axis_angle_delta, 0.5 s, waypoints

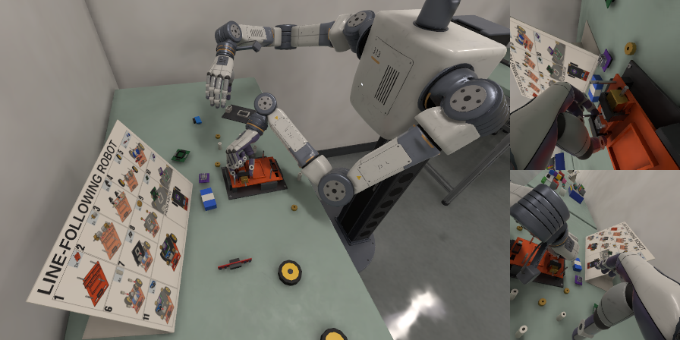R 537 -197 188, 12 32 -94, 35 87 34, 96, tips 15 -12 123, 21 106 124, 4 106 125, -13 107 122, -28 104 102. L 527 25 58, -2 63 -77, -100 -2 0, 20, tips 12 -21 124, 17 -67 125, 7 -45 63, -10 -43 56, -22 -41 51. Base. Camera 646 549 657, -20 -65 -73, -97 25 4

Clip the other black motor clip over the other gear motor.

right position: 0.1 0.0 0.0; thumb: 0.0 0.0 0.0; index: 0.0 0.0 0.0; middle: 0.0 0.0 0.0; ring: 0.0 0.0 0.0; little: 0.0 0.0 0.0
left position: 0.0 0.0 0.0; rotation: -0.23 0.82 -0.53 0.2; gripper: 3.2; thumb: 0.2 0.8 0.0; index: -0.1 -0.9 0.0; middle: 0.0 0.1 0.6; ring: 0.0 0.0 0.4; little: 0.0 0.1 0.4
base: 0.0 -0.1 0.0
